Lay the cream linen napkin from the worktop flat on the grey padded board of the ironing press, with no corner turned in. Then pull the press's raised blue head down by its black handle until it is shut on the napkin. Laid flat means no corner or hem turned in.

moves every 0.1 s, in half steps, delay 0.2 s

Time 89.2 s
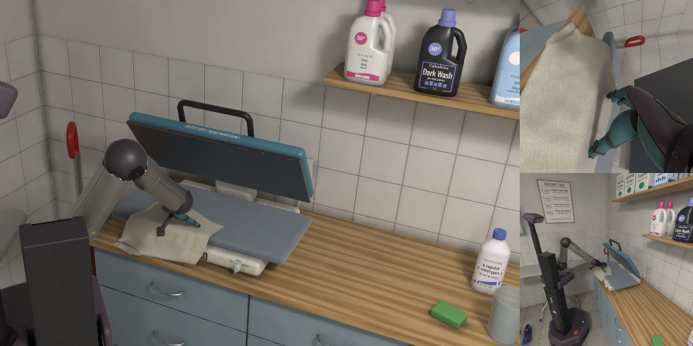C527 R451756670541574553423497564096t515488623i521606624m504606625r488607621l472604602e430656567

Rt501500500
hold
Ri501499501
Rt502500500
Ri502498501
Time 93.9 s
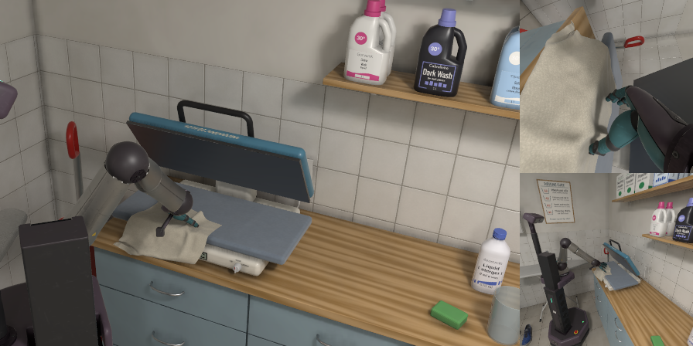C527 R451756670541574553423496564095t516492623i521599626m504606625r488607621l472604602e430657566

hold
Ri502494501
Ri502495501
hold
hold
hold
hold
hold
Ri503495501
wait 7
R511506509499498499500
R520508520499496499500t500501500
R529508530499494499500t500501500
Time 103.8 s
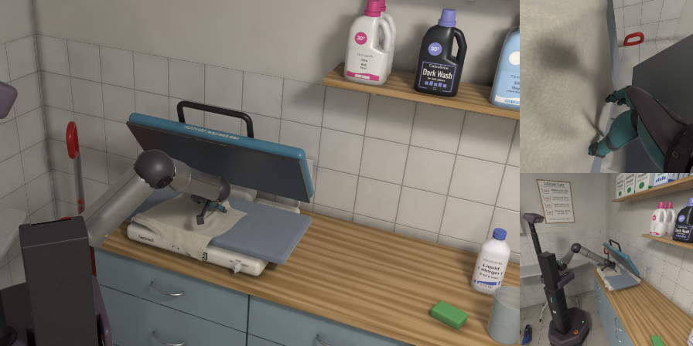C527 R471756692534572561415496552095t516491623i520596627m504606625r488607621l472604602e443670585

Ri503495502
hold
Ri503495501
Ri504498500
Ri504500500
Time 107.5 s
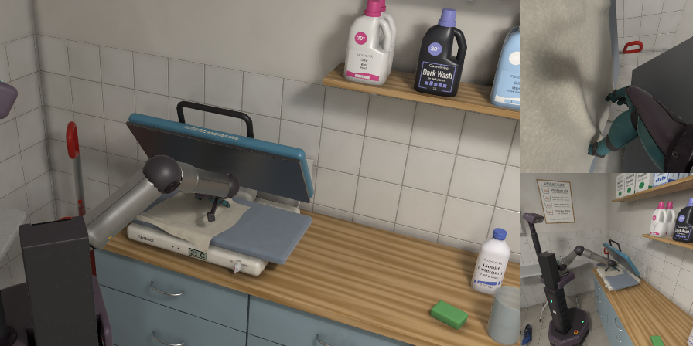C527 R473756701526570567408496540096t517491623i521599626m504606625r488607621l472604602e446677591

R503506527502488496500i501499500
R501506516
hold
Ri501498500
hold
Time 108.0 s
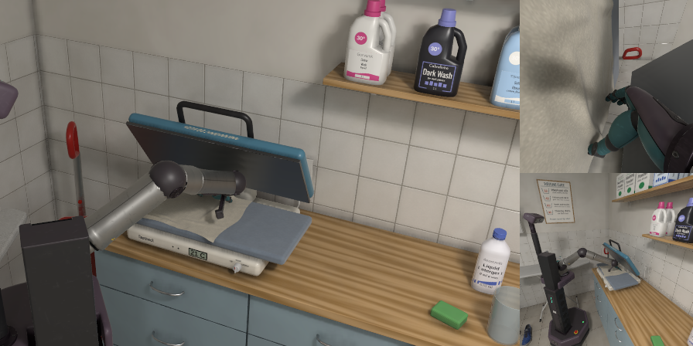C527 R474756707520568571405497531096t517491623i521599626m504606625r488607621l472604602e448683597

Ri501497501
Rt501501500i501496502
Ri501495502
Ri502497500
Ri502499500
Ri502501499
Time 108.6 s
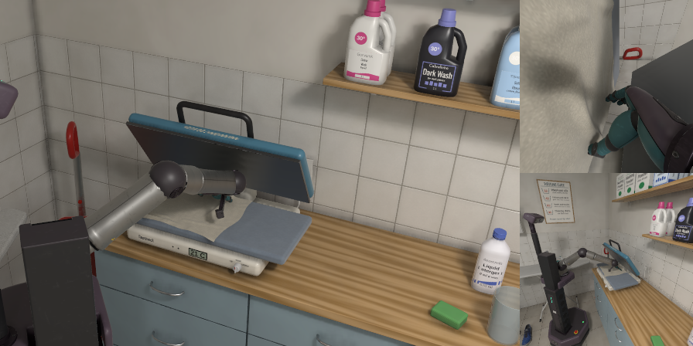C527 R474756708521568571405497530096t517491623i521598626m504606625r488607621l472604602e448683597

hold
Rt501500500
Ri502499500
hold
Ri502498501
Ri502497501
Rt501500500i502496501
Rt500501500i502496501
Ri502495501
hold
Ri502495501
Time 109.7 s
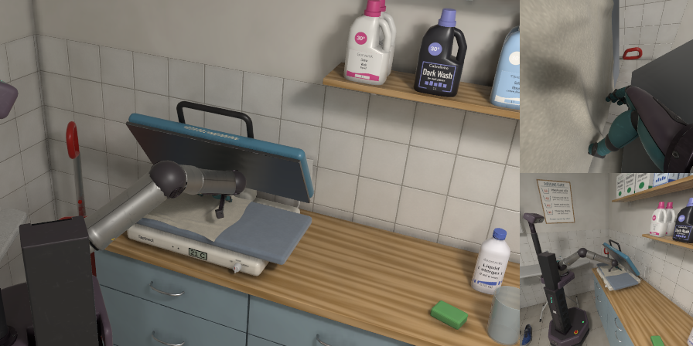C527 R474756708520567571405497530095t517492622i521598626m504606625r488607621l472604602e448683597

Ri502494501
hold
Ri502494502
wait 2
Rt499497501
Rt499496500i502496500
Rt499496500i502497500
Ri503498500
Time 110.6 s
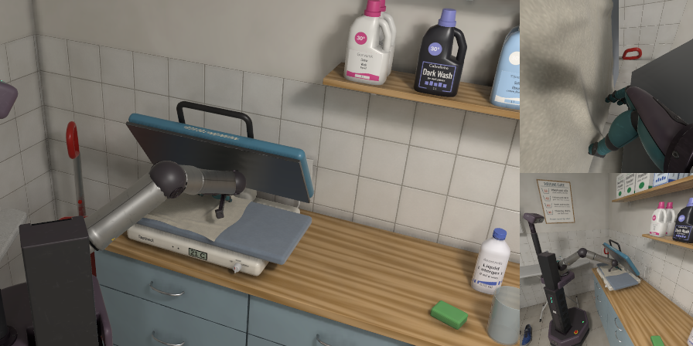C527 R473756708520567571405496530095t516492623i520596627m504606625r488607621l472604602e448683597

hold
hold
hold
Ri503496501
hold
hold
hold
hold
Ri502495501
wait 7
Ri502495501
hold
hold
Ri503494501
hold
hold
hold
hold
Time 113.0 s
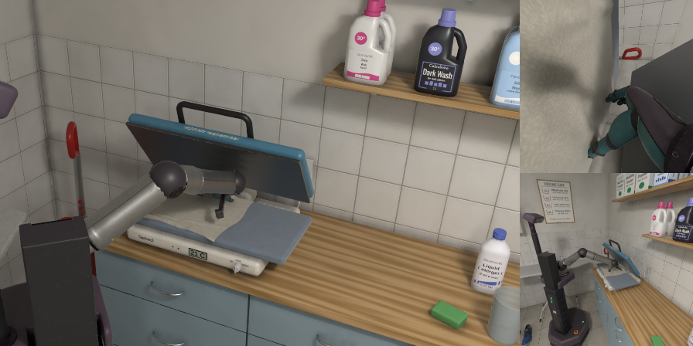C527 R473756708520567571405496530096t515487623i521596626m504606625r488607621l472604602e449683597

hold
hold
hold
hold
Ri502495501
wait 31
Ri503495501
hold
hold
hold
hold
hold
hold
hold
hold
hold
hold
hold
hold
hold
Ri502495501
hold
hold
hold
hold
hold
hold
hold
hold
hold
hold
hold
hold
hold
hold
hold
hold
hold
hold
hold
hold
hold
hold
hold
hold
hold
Ri503495501
hold
hold
hold
hold
hold
hold
hold
hold
hold
hold
R502504493504502502500
R505500488507506505500
R512500484507506505500i502495501
R515500484
R515502487
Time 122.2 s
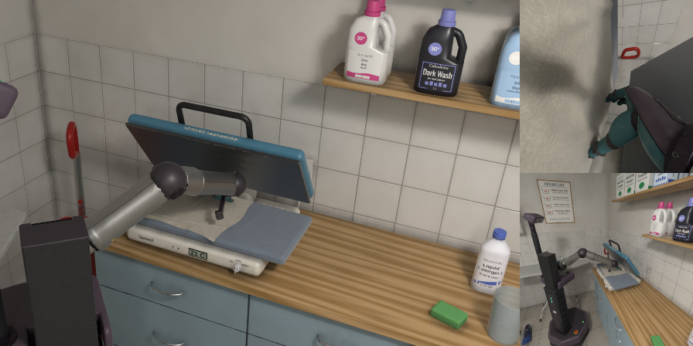C527 R474756707520566572405494532096t515488623i522595627m504606625r488607621l472604602e449684595

R515500487i500499500
R511492485
R503484479499502499500i499500500
R492476470497506500500i499502500
R480474459494510500500i499511498
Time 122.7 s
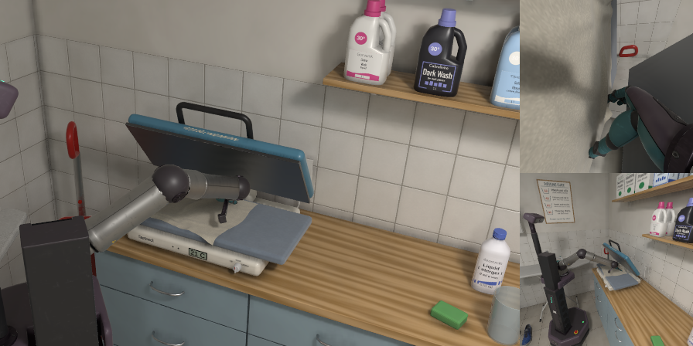C527 R477755705520565573406493533096t514488623i522592627m504606625r488607621l472604602e451684593

R466472450490518501500i499512497
R454472445487524504500e443418463
R448472450484532506500e432416469
R449476457481536509500
R454482466482538510500i500501500
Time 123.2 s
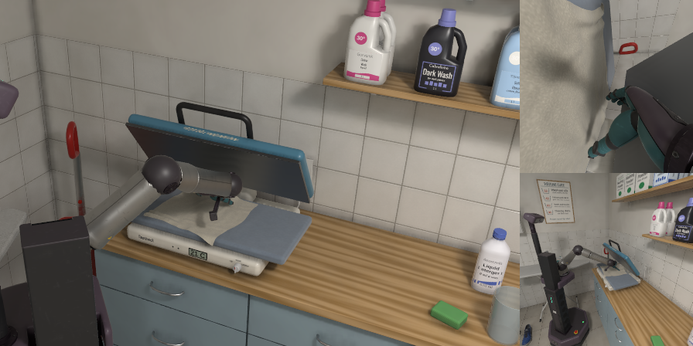C527 R473751696527569567409494542096t515487623i521604625m504606625r488607621l472604602e445673586

R456484472482540513500
R460484476482540513500
R461484481484540512500
R463486482485540513500
R464490484485540513500
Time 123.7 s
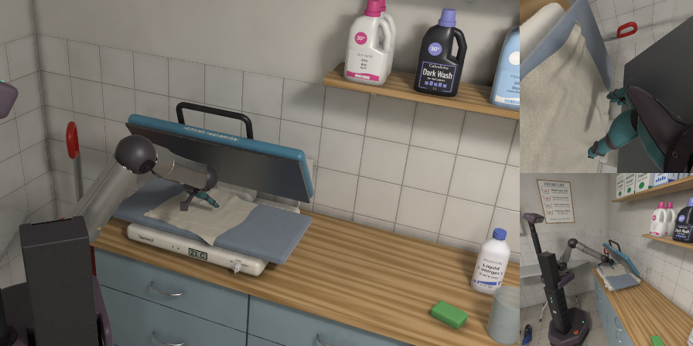C527 R464747688537579549425494566096t515487623i521606624m504606625r488607621l472604602e430659583

R465492485486540515500
R465492488486540515500
R465494488488540516500
R465494491489538518500
R465494491490538519500
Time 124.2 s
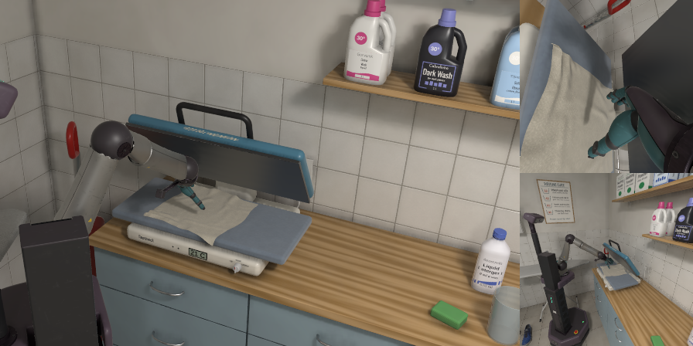C527 R457746684540587528448496585096t515487623i521606624m504606625r488607621l472604602e416651585

R468494494492540521500
R468496494493540519500
R471496494493540519500
R471496494495540521500
R472496496496540520500
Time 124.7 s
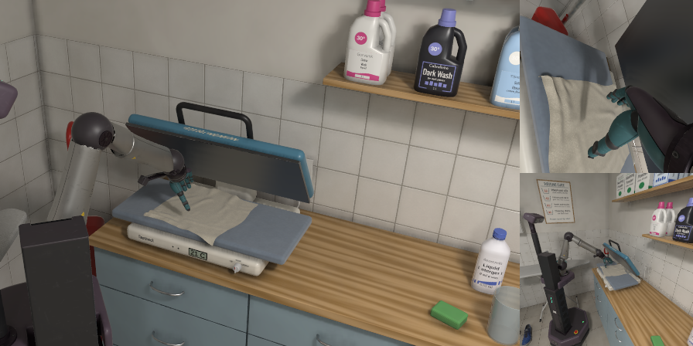C527 R449745682532594511475497597096t515487623i521606624m504606625r488607621l472604602e404648588

R472496496497540521500
R472498496498540518500
R473498497499540517500
R473498497501542516500
R475498499501542516500
